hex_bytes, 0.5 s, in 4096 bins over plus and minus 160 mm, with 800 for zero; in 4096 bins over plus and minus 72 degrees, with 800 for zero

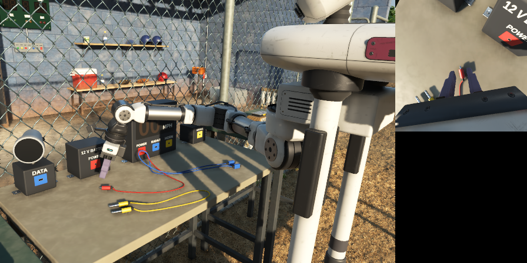R -302 436 964, -31 95 -3, -10 0 99, 27. Base. Camera 500, 1 28 96, 100 -4 0

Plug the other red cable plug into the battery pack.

8047E1847800800800C21800800800
